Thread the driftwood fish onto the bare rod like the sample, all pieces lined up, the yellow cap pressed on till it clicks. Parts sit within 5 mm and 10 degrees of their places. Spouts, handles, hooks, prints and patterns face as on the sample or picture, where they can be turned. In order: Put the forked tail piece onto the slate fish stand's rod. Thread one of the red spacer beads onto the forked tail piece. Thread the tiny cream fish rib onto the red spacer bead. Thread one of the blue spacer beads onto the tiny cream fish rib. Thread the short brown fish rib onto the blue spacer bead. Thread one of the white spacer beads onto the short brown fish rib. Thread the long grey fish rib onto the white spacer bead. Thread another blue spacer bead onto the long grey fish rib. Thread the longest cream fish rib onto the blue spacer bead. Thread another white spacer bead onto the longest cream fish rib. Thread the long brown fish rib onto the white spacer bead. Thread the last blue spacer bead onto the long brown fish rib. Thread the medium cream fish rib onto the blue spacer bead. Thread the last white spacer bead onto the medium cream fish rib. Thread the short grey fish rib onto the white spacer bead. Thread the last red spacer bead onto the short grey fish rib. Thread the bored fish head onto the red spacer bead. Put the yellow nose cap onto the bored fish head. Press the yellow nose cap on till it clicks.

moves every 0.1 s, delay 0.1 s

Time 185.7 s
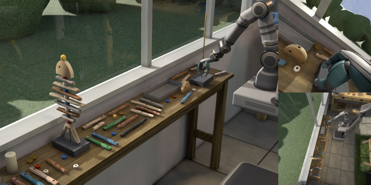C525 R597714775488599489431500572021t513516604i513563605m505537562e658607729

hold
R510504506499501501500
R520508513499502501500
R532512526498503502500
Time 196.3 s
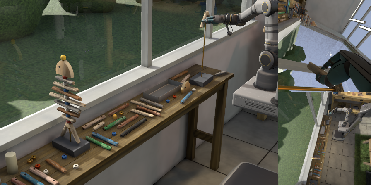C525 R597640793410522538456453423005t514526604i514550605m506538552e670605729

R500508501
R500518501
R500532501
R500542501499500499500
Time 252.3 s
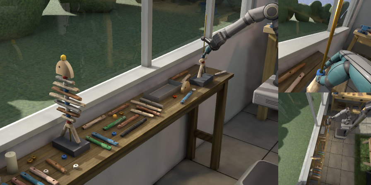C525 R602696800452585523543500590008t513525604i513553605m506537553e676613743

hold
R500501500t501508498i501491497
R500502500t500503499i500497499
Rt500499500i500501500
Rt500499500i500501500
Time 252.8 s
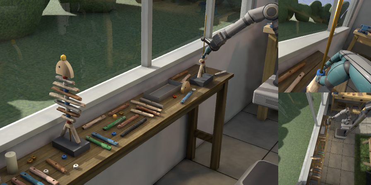C525 R602696800452585523543500590010t513523604i513554605m506537553e676614743

Rt500498500i500502500
R501499501t500498500i500502500
R506493498t500494500i500507500m500500501
R511485494t500490500i500511500m500499505
R517480486t500493500i500508500m500499506
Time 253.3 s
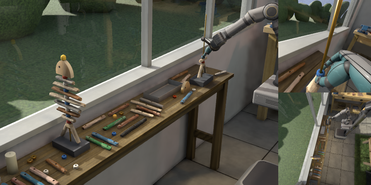C525 R602696800452585523543500590014t513521604i513557605m506537553e676613743

R518480478m500499506
R513488465m500500504
R505498455500501499500m500500503
R497509448500503499500
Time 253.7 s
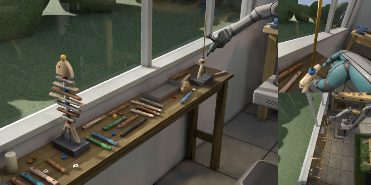C525 R608689792452584523543500590024t513514604i513565605m506536560e683608736

R491515448500505499500
R487519453500506500500
R486519460499506500500
R487517470499505500500
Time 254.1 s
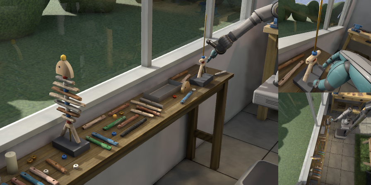C525 R605694772454585526548500588025t513514604i513565605m506536562e677610734

R490513479500504500500
R494508489500502500500
R497503496
hold
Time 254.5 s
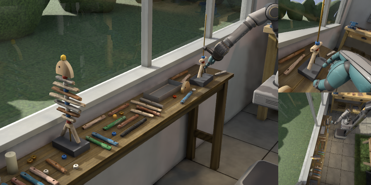C525 R601699765455585528552500585025t513514604i513565605m506536562e673613734

hold
hold
B500503500
B500507500
B501512500
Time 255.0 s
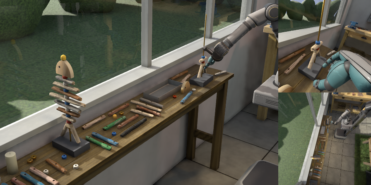C525 R601699765455585527552500585025t513514604i513565605m506536562e672613734

B501517500
B501523499
B501528499
B502533499
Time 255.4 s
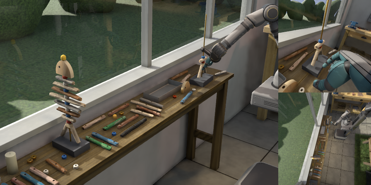C525 R596699759455585528552500585025t513514604i513565605m506536562e666613726

B502537500
B502541499
B503546499
B503550499
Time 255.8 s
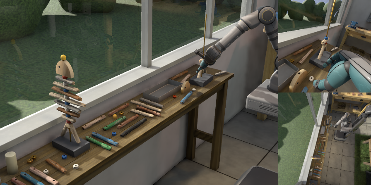C525 R587699748455585528552500585025t513514604i513565605m506536562e658613717

B503554499
B503557499
B504561499
B504564499
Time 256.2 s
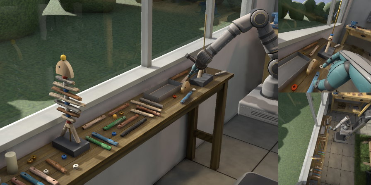C525 R570699729455585528552500585025t513514604i513565605m506536562e639613695

B504567499
B503569498
B503571498
B504572499
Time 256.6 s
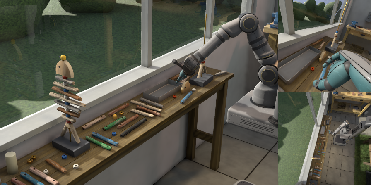C525 R553699710455585528553500585025t513514604i513565605m506536562e624613679

B504574499
B504575498
B504576498
B505577499
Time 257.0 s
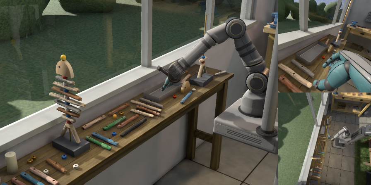C525 R530699684455585528553500585025t513514604i513565605m506536562e599613650

B504577499
B504576498
B504575498
B505574499
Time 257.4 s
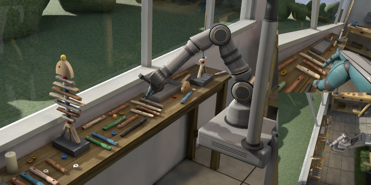C525 R509699660455585528554500584025t513514604i513565605m506536562e577613625

B504573499
B504571499
B504569498
B504567498
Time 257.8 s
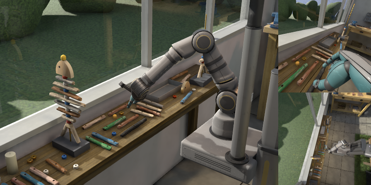C525 R491699640456585529554500584025t513514604i513565605m506536562e561613608

B503564499
B503561499
B503557499
B503554499
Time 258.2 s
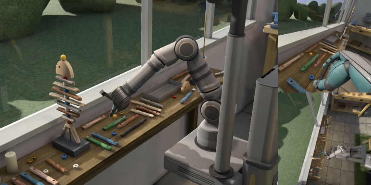C525 R473699620456585529554500584025t513514604i513565605m506536562e543613588

B503550499
B503546499
B502542499
B502537499
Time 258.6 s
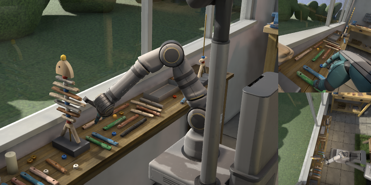C525 R457699603456585529555500584025t513514604i513565605m506536562e526613569

B502532500
B501528500
B501523499
B501518499
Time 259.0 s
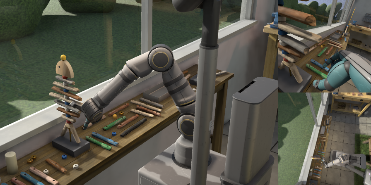C525 R448699593456585529555500584025t513514604i513565605m506536562e518613560

B501513500
B500507500
hold
hold
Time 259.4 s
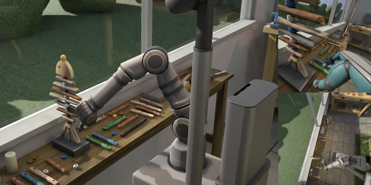C525 R445699590456585529555500584025t513514604i513565605m506536562e515613557

hold
hold
hold
hold
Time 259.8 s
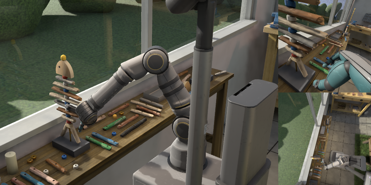C525 R445699590456585529555500584025t513514604i513565605m506536562e515613557

R496505494500501500500
R490511486500503500500
R481521477500504500500
R475528472500506500500
R471534470500506500500
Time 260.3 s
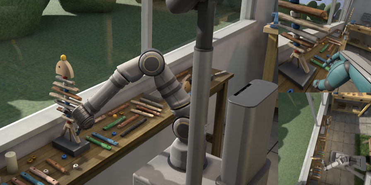C525 R441704585457585531558500582025t513514604i513565605m506536562e506619558

R468537471500507500500
R466539475500506501500
R465540480500506501500
R467538488500506501500
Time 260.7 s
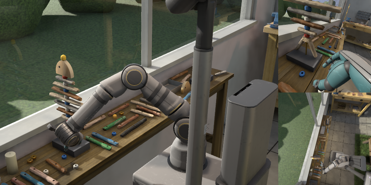C525 R429717575460585534564500576025t513514604i513565605m506536562e491635555

R471534496500505501500
R478526504
R485519508499501500500
R491510507
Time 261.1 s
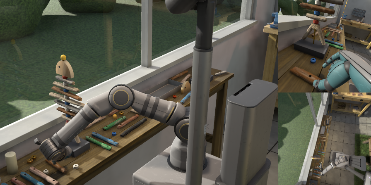C525 R419729573462585537569499573025t513514604i513565605m506536562e484649552

hold
hold
hold
hold
hold
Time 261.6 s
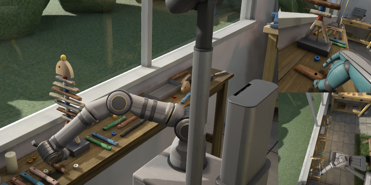C525 R417731575462585536569500573025t513514604i513565605m506536562e484651552

R497507504t500505500i500495500
R494514506
R494516507i500495500
R495512506t500504500i500495500
Ri500495500
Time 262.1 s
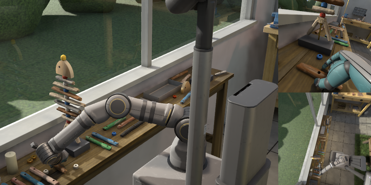C525 R415735576462585536569500573018t513518604i513560605m506536562e482656552

Rt500503500i500495500
Rt500503500i500495500
Rt500504500i500495500
Rt500504500i500494500
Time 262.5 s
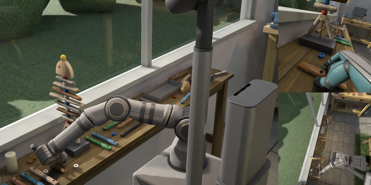C525 R415736577462585536569500573012t513521604i513555606m506536562e482657552

Rt500502500i500496499
Rt500507498i501492497m500500498
R501498500t501512497i502488496m500500497
R501488500i502489496
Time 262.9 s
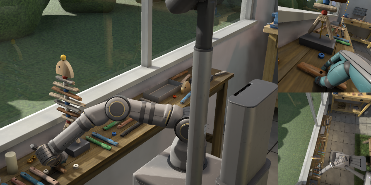C525 R415736577462585536569500573010t513522605i513552605m506536561e482657552

R501475501500499501500t501514496i502488496m500500497
R505461503500495501500
R511453504500489500500m500500497
R517455505500483500500
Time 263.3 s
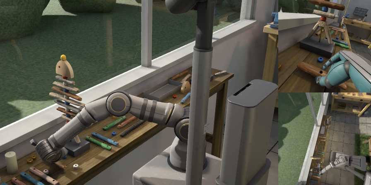C525 R416727577460585535566501575009t513523604i513552605m506536558e486645554

R522461506500480500500
R527469508500478500500t501512497m500500497
R530474508500477499500
R532478509500477499500
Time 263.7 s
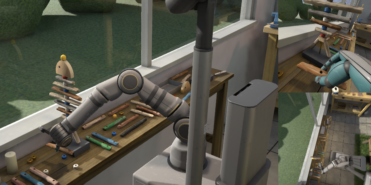C525 R423713579452584524545501589009t513523604i513552605m506536555e499626558

R533480509500477499500
R535482510500478500500t501513497m500501499
R535483510500478500500
R534483510500478499500
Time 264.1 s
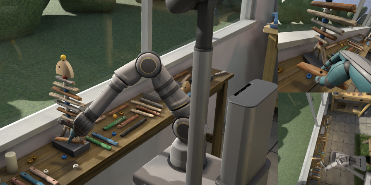C525 R433707581448584511522500598009t513522604i513552605m506537553e511615558

R533481510500477499500
R531478511500477499500
R529476511500477500500
R525474511500477500500
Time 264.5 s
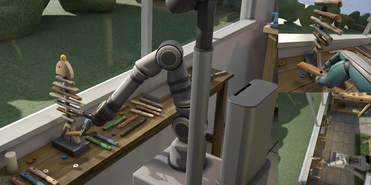C525 R446699584447585495490500599010t513522605i513552605m506537553e533605550

R523473511499478499500
R517471510500479500500
R513472510500481501500e518500476
R510473509500482500500e510501479
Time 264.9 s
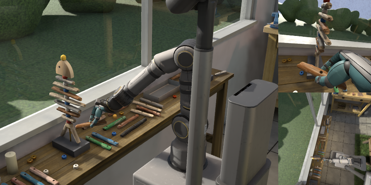C525 R453690587450585482467500594010t513522605i513552605m506537553e543604543

R510471510500481499500
R508468510499479499500
R507467511499479500500
R505471510500481500500
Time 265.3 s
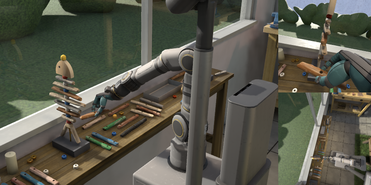C525 R457678590457585470442500582010t513522605i513552605m506537553e546604538

R503476507500485500500
R501483505500490500500
R500491503
hold
